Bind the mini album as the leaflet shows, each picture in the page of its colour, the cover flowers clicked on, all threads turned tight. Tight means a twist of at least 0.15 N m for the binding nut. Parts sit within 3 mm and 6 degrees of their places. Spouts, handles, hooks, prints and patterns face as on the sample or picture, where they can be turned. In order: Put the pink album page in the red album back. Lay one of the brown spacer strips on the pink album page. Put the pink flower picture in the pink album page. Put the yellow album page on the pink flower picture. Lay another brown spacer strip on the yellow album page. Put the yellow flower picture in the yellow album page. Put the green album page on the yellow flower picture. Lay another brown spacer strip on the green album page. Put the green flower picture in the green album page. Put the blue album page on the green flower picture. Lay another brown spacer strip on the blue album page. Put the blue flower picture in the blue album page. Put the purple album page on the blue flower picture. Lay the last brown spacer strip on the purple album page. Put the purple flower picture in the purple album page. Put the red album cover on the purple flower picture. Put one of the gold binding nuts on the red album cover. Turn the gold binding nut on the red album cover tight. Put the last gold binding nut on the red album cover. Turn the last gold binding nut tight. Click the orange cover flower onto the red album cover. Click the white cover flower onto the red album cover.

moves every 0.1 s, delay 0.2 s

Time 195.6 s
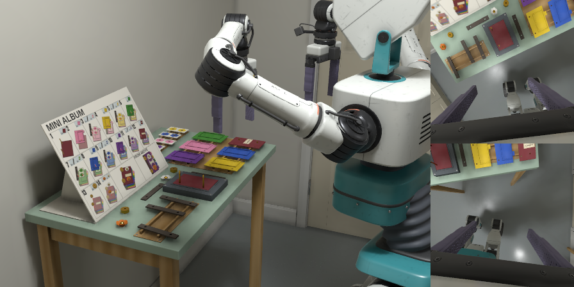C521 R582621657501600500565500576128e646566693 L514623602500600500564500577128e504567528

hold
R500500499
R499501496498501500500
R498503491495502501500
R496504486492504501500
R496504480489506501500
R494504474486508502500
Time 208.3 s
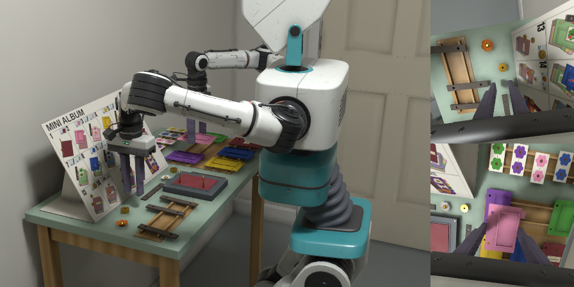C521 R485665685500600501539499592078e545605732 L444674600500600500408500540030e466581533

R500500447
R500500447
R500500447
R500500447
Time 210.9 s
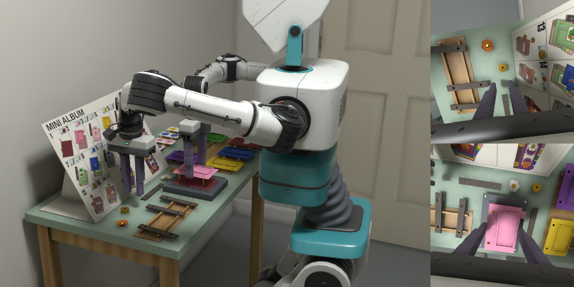C521 R486672632500600500539500592078e511607703 L444674600500600500408500540030e466581533

R500515500
R500509500500500500510
R500504500500500500509
hold
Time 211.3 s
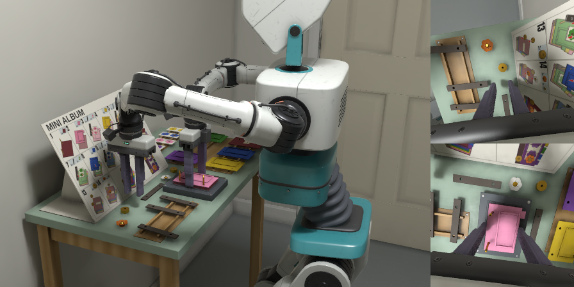C521 R486679632500600500539500592078e511611703 L444674600500600500408500540030e466581533

hold
R500499500
R500494500
R499486501
R498474505
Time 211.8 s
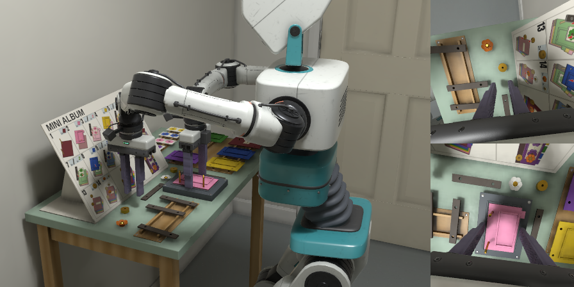C521 R486679632501600500539500592087e511611703 L444674600500600500408500540030e466581533

R496466512500500500466
R491475528
R485490544e521493527
R482499553e524498529
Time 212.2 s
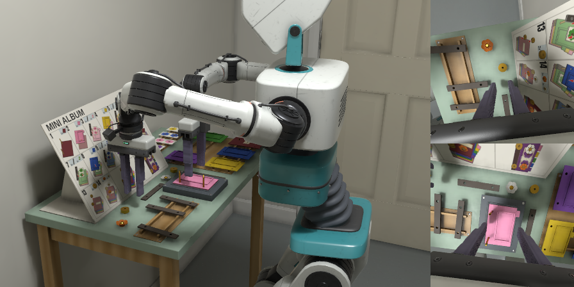C521 R485669634500600500539500592066e512606705 L444674600500600500408500540030e466581533

R482502553e524500526 L500500501
R483502552 L502500506
R482502553 L506500513
R482502553 L511500525
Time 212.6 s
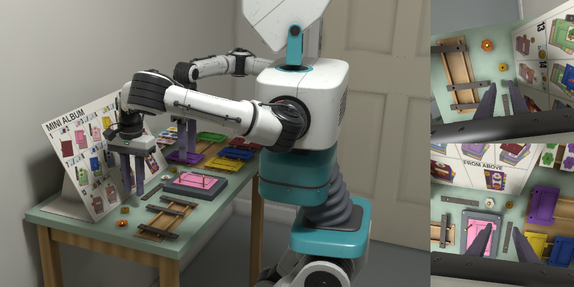C521 R478666656500600500539500592053e522605716 L444674600500600500408500540030e466580534

R483502553 L516501536
R483502553 L518502540e500498536
R482502552 L517504537
R482501552e506496505 L510508524
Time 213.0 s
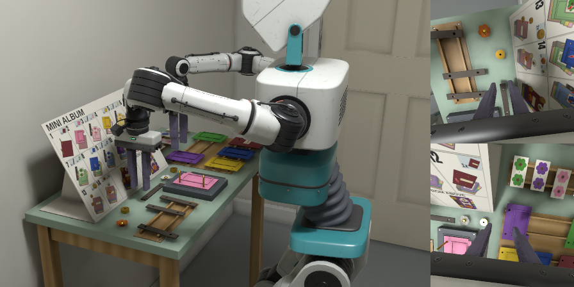C521 R470667679501600500539500592053e530605723 L448674611500600499408501540030e465581543

R482502552 L504511510
R482502552 L501508502501500500500
R482503550
R484507545 L500500500
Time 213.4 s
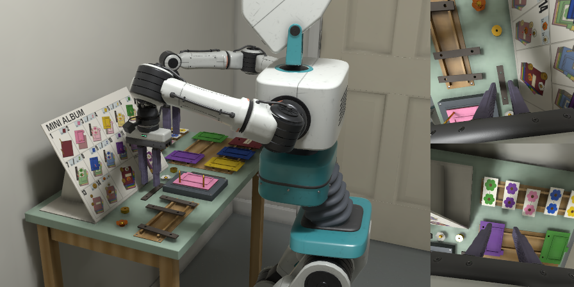C521 R461668703501600499539500592053e533605725 L453677622500600499408501540030e465582554

R487512536
R491515521
R496514508
R498508501
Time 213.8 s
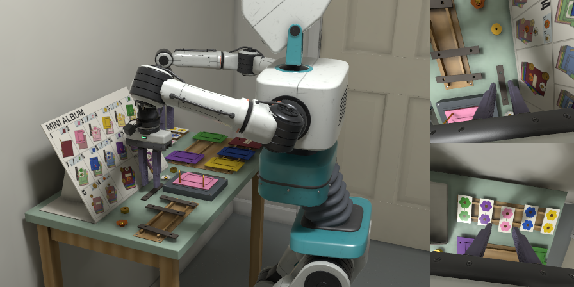C521 R454671722501600499539500592053e529606723 L453678622500600500408500540030e465582553

hold
hold
hold
L500507499
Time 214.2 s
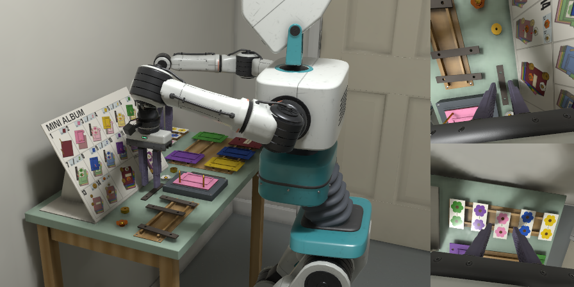C521 R453675725500600500539500592053e528608722 L453678622500600500408500540030e465582553

L499514499
L499516499
L500513500
L500507500
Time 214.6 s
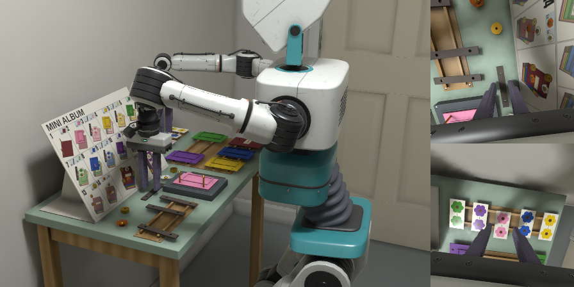C521 R453675724500600500539500592053e529608722 L453681622500600500408500540030e465584554

hold
hold
L500500500500500500485
hold
hold
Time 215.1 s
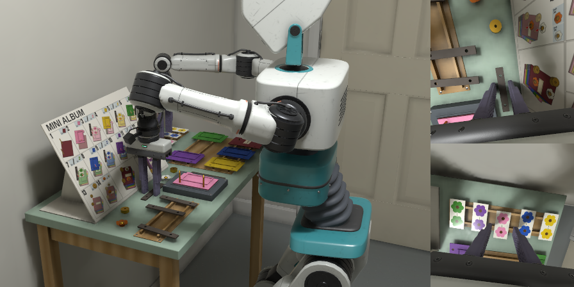C521 R453675724500600500539500592053e529608722 L453685622500600500408500540030e464586554

hold
L500499500
L500494500
L500486500500500500496
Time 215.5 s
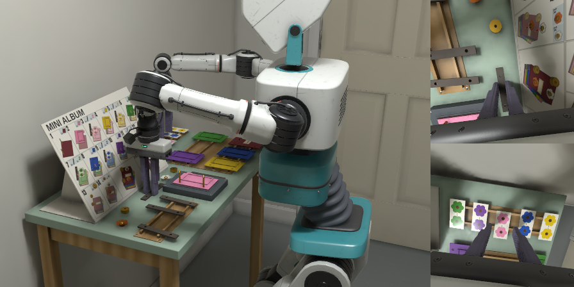C521 R453675724500600500539500592053e529608722 L453685621500600500408500540017e464586554

L500474500
L501464500500501500500
L505466500500507500500
L509473501500514500500
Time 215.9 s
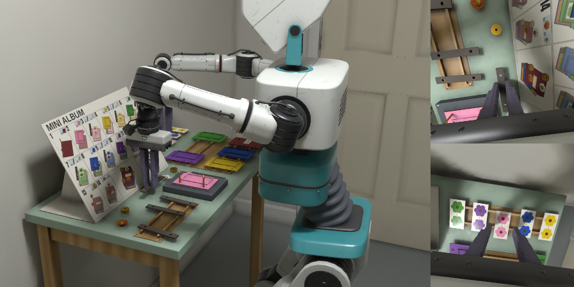C521 R453675724500600500539500592053e529608722 L452676622500600500408500540017e465582553

L510483502500517500500
L511492502499518500500e502495501
L511497502499518500500e501498502
L512499502500518499500e500500501
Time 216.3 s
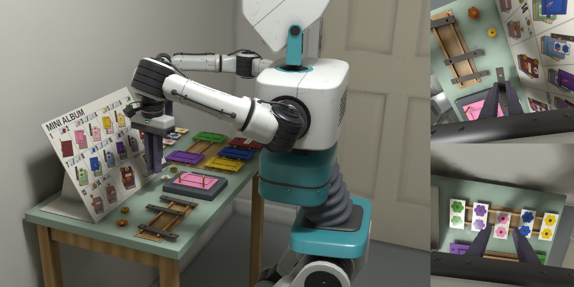C521 R453675724500600500539500592053e529608722 L456666622500600500419500558017e466577550

L512501502500519499500
L512500502500519500500
L512500502500518500500
L511500502500518500500
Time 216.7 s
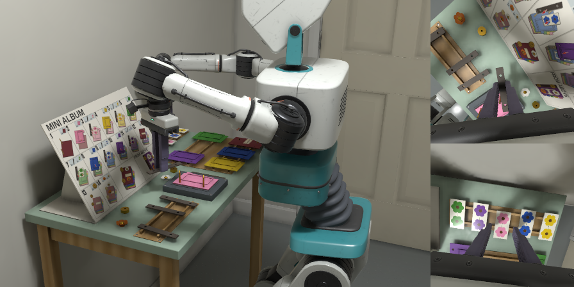C521 R453675724500600500539500592053e529608722 L462665623500600500439500579017e467577551

L511500502500518500500
L511500502500518500500
L512500501500519500500
L512500501500519500500
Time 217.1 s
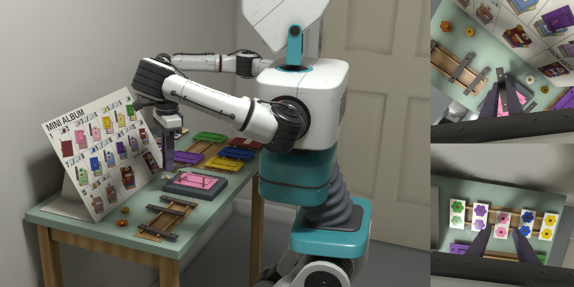C521 R453675724500600500539500592053e529608722 L467665624500600500463500593017e466577552

L511500502500518499500e501499503
L512501502500518499500
L511500502500518500500
L511500502500518500500
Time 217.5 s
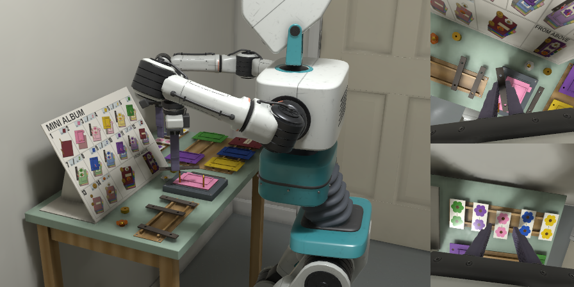C521 R453675724500600500539500592053e529608722 L472665625500600500491500600017e466578552

L512500502500519500500
L511500501500518500500
L510501501500516500500
L509502502500514500500
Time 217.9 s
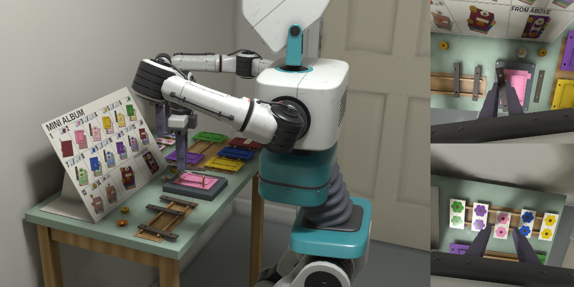C521 R453675724500600500539500592053e529608722 L477665626500600500520500598017e466579554

L506505502500510500500
L504507500500506500500
L502505500
hold
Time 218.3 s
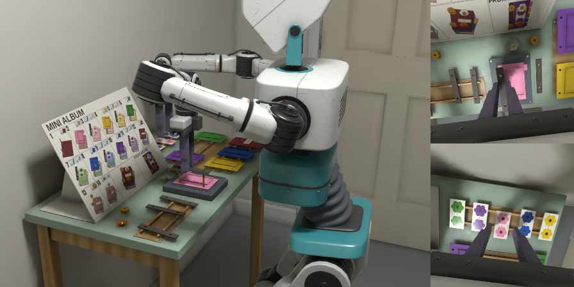C521 R453675724500600500539500592053e529608722 L480667626500600500538500592017e466580555

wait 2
L499501500
L499503500
L499504500
L499505500500501500500
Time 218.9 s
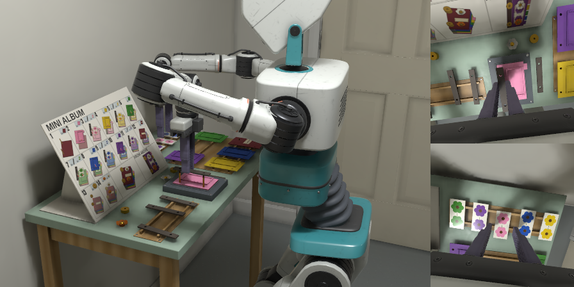C521 R453675724500600500539500592053e529608722 L480668626500600500539500592017e466581555

L500504500
hold
hold
hold
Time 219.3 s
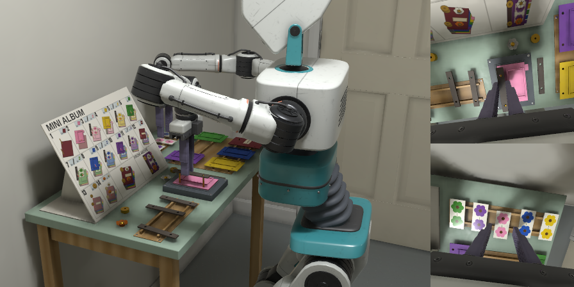C521 R453675724500600500539500592053e529608722 L480670626500600500540500592017e465582556

L500504500
R500502500 L500509500
R500508500 L500514500
R499514500 L500518500e499505504
R499516500 L499514500
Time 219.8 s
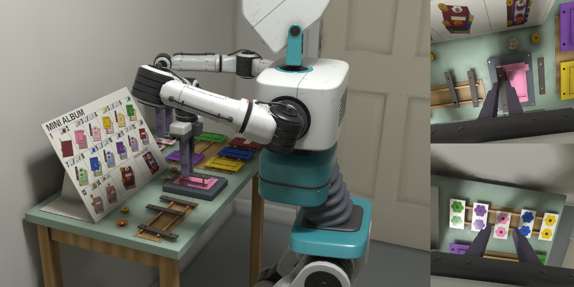C521 R453675724500600500539500592053e529608722 L480671626500600500540500592018e465583556

R499513500 L499508500
R500507500
L500501500
hold
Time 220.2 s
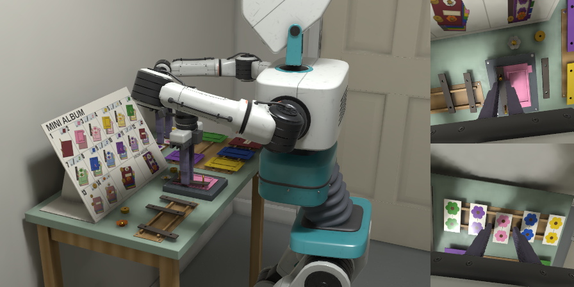C521 R453681724500600500539500592053e528611722 L480677626500600500540500592017e465585557

R500500501500500500484 L500500500500500500510
L500500500500500500509
hold
hold
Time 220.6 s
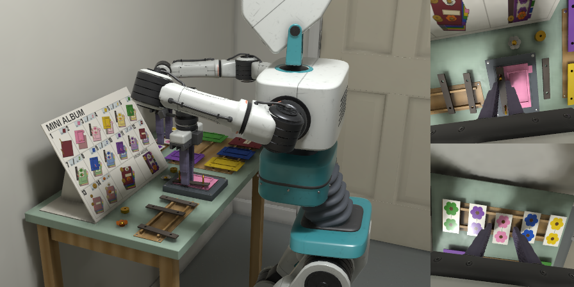C521 R453682725500600500539500592053e528611722 L480677626500600500540500592017e465585557

hold
hold
R500499499
R500494499 L500495500
R500487500 L500489499
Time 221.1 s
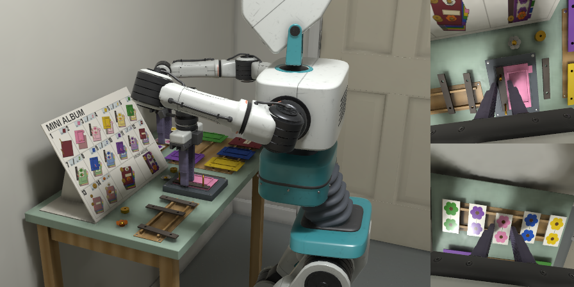C521 R453682724500600500539500592040e528611722 L480677626500600500540500592026e465585557

R501476499e502487502 L500479497
R503467494e502482503 L498473492500500500504
R507467480 L493477478500501500500
R512475465 L487486463500502500500
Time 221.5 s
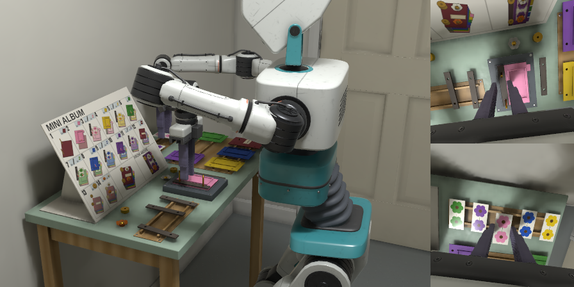C521 R453674724500600500539500592040e529608722 L480671625500600500540500592026e465582556

R516487456 L485494456500502500500
R518496452 L485499455499502500500e504500453
R518500451 L485501454499502499500e507502453
R518501451 L485501455499502500500e510504454
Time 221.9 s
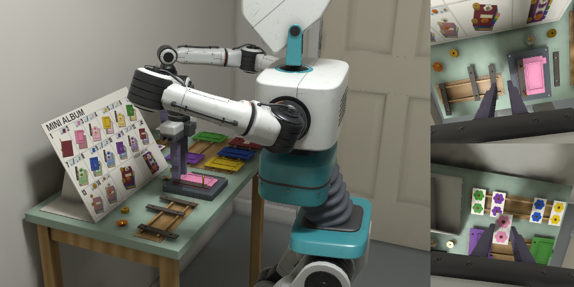C521 R459665708499600501539499592040e532604725 L475665609500600501542499591026e466580539

R518501450 L488507462499502500500
R518501450 L491512473
R517501451e490498493 L495514485499501500500
R517501451 L498512495
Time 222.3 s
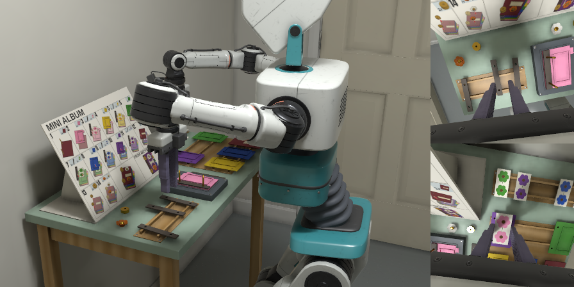C521 R468665686500600501539499592040e532604725 L469667591500600500545499589030e470582519

R518500451
R518500451 L500502500
R518500451
R517500451
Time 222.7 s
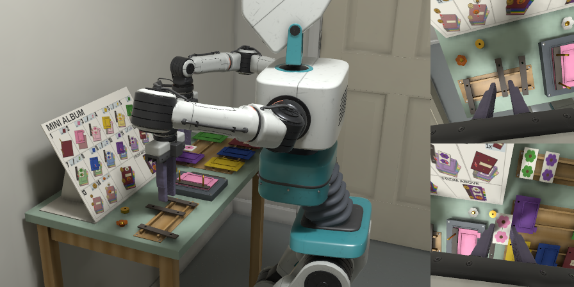C521 R476665665500600501539499592040e527604721 L468671589500600500546500589030e471585516

R517500452
R516501455e480497477
R513506464
R509512476
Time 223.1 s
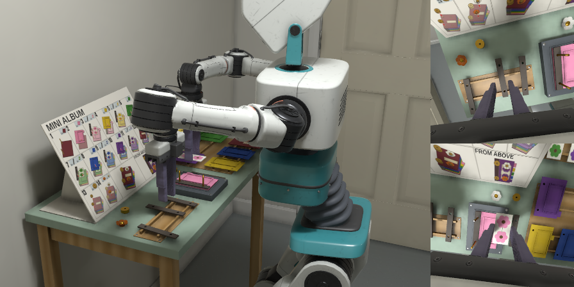C521 R484665643500600501539499592040e517604712 L468671589500600500546500589030e470585516

R505519488
R501522497
R500520500
R499514500
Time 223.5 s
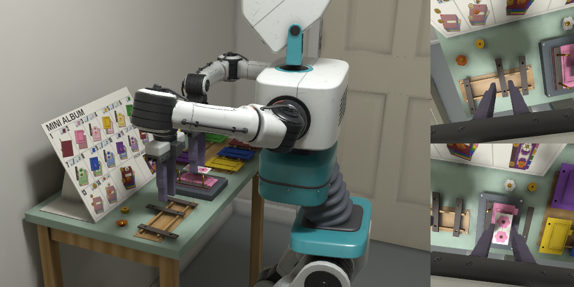C521 R488671634501600500539499592040e512606705 L468671589500600500546500589030e470585516

R500507500
hold
hold
hold
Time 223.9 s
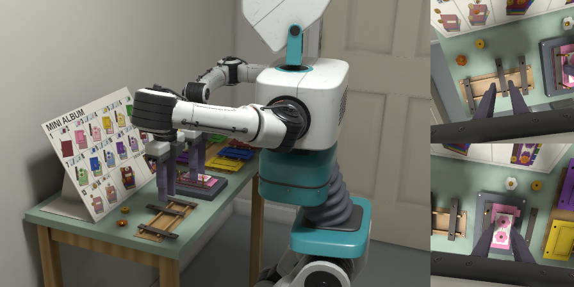C521 R488677634500600500539500592040e513610705 L468671589500600500546500589030e471585516

R499502500
R499504500500500500510
R499504500500500500508
hold
R500501500
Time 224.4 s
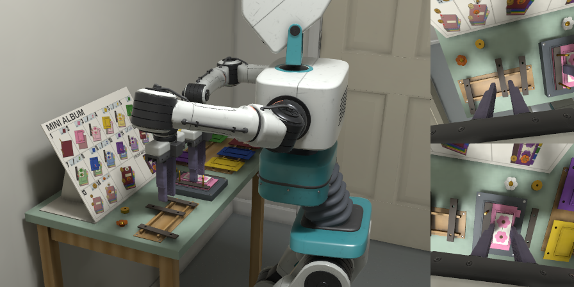C521 R487678634501600500539500592040e513610705 L468671589500600500546500589030e471585516

R500499500
R500494500
R500487501
R503476505
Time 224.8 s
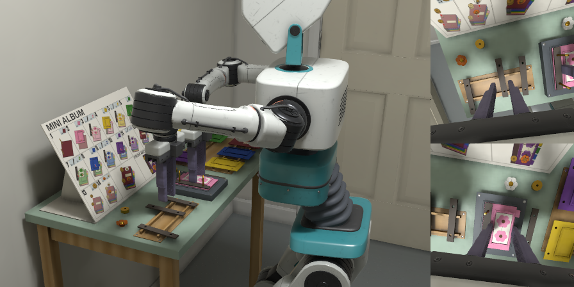C521 R487677634501600500539500592048e513610705 L468671589500600500546500589030e471585516

R507469511500500500540
R516477525500500500540
R524490539500500500540e531493534
R527497546500500500537e540496539
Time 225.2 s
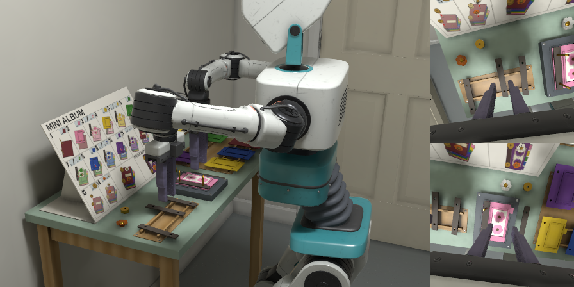C521 R489667638500600500539500592048e514606707 L468671589500600500546500589030e471585516

R528500546
R528501546
R527504544
R522515535
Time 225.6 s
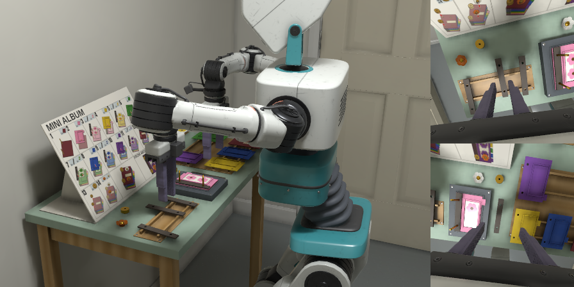C521 R501665658499600500539501592088e531604724 L468671589500600500546500589030e471585516

R515525523
R507524512
R502516504
R500508500
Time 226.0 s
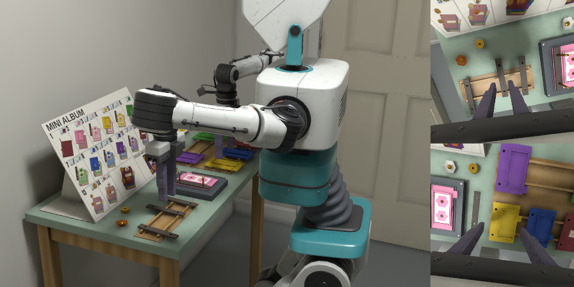C521 R509673672500600499539501592091e550608734 L468671589500600500546500589030e471585516

hold
hold
hold
R500507500
R500514500
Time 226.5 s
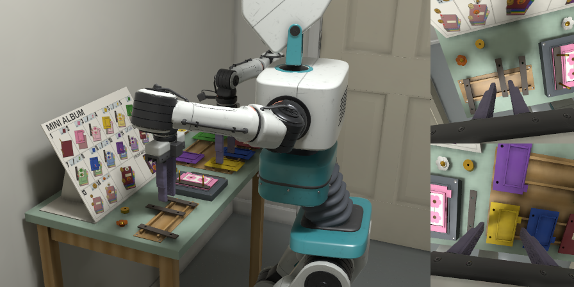C521 R509676672500600500539500592091e551610735 L468671589500600500546500589030e471585516

R500516500
R500513500
R500507500
R500502500
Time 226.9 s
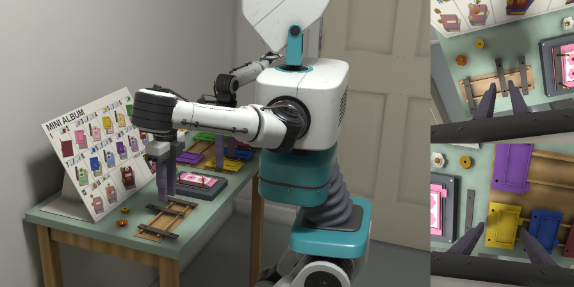C521 R509681672500600500539500592091e551612734 L468671589500600500546500589030e471585516

hold
R500500500500500500484
hold
hold
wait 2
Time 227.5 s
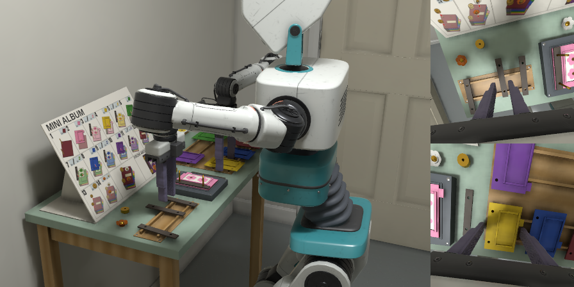C521 R509682672500600500539500592091e551613734 L468671589500600500546500589030e471585516

hold
R500499500
R500494500500500500496
R500486499
R499474498e495485499
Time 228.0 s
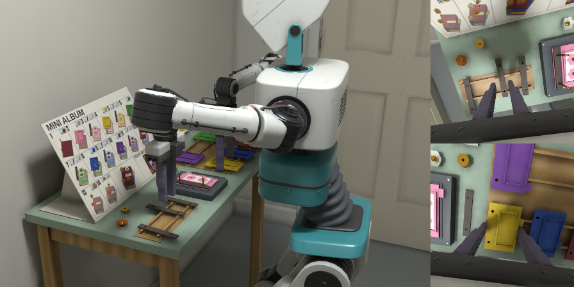C521 R509682672500600500539500592078e552613734 L468671589500600500546500589030e471585516

R496465493
R489468479
R480477465
R475488457
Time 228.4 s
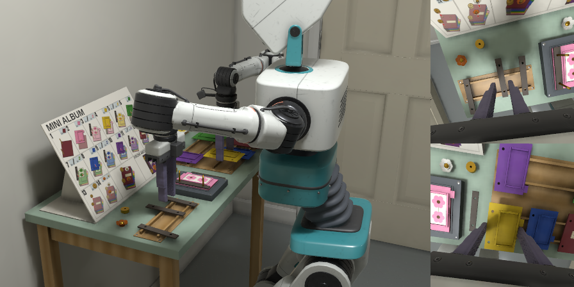C521 R509672671500600500539500592078e549607734 L468671589500600500546500589030e471585516

R474496454
R474500454
R473501454
R475501457
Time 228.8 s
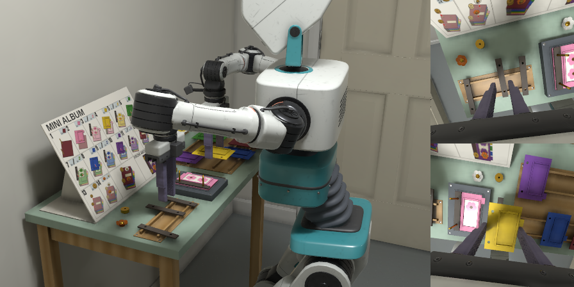C521 R499665653501600501539499592078e527604721 L468671589500600500546500589030e471585516

R479502464e475496468
R486506477e486499481
R494509490
R498507497
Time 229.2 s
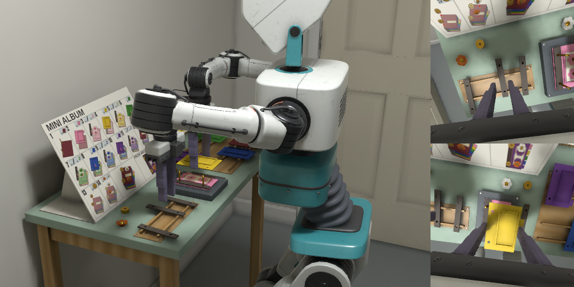C521 R489666634501600501539499592078e512604705 L468671589500600500546500589030e471585516

hold
hold
hold
R500501501
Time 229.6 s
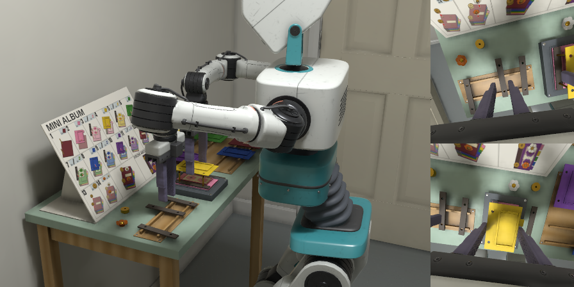C521 R487668631500600500539500592078e511605702 L468671589500600500546500589030e471585516

R499503501
R499505501
R499506501
R500504501
hold
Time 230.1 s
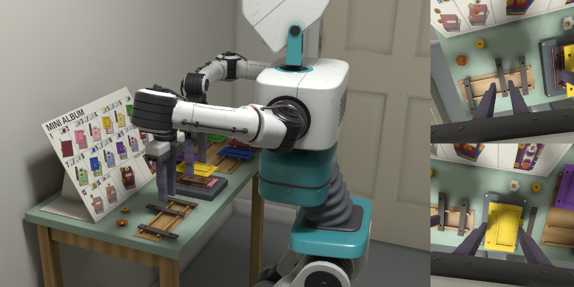C521 R487669631500600500539500592078e511605703 L468671589500600500546500589030e471585516

hold
hold
R500504499
R500509499
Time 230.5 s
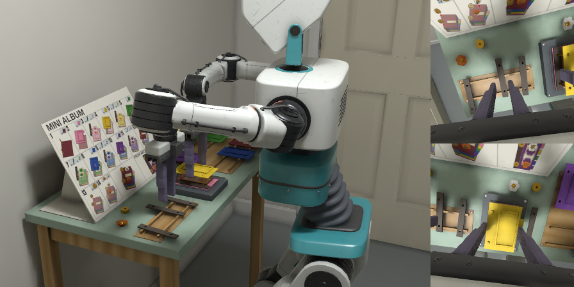C521 R487670632500600500539500592078e511606703 L468671589500600500546500589030e471585516

R500514500
R500516500
R500513500
R500508500500500500510
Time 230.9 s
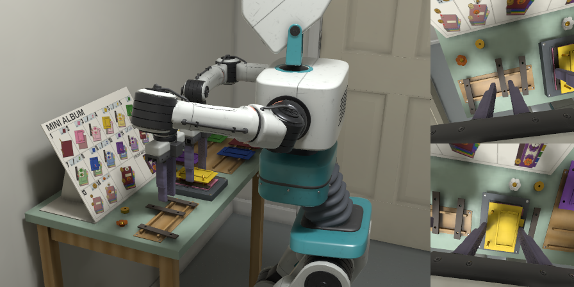C521 R487675632500600500539500592078e511608703 L468671589500600500546500589030e471585516

R500504500500500500509
hold
hold
hold
